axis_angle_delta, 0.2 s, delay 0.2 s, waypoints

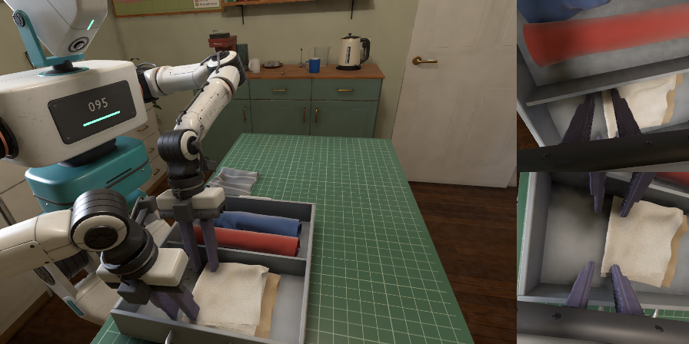R 483 -198 41, 9 23 -97, 97 22 14, 30. L 458 -92 41, 18 -18 -97, 97 22 14, 30. Base. Camera 765 -418 508, -39 77 -50, 90 43 -5

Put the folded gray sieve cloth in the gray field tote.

right position: -0.9 -0.2 -0.1; rotation: 0.15 -0.99 0.02 0.8
left position: -0.9 -0.2 -0.1; rotation: 0.13 -0.99 -0.08 0.8
base: 0.0 0.0 0.0
